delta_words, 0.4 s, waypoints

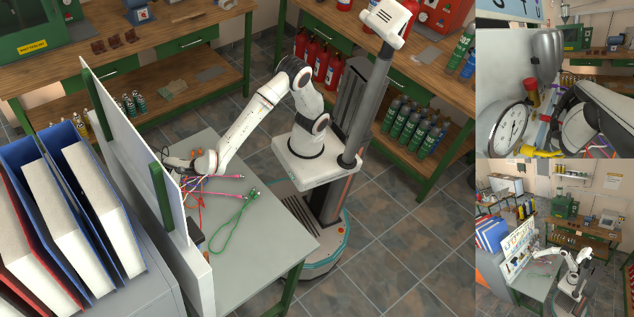R -285 1219 857, -52 79 -34, -55 0 84, 0, tips 25 55 155, 27 74 157, 9 64 89, -14 61 79, -31 59 72. Base. Camera 1409, 1 77 64, 100 -1 0

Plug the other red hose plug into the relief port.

R up 1 near 5 tipnear 1 ccw 3 tipleft 2t503522487i504480486m500499500r499500500l501500501
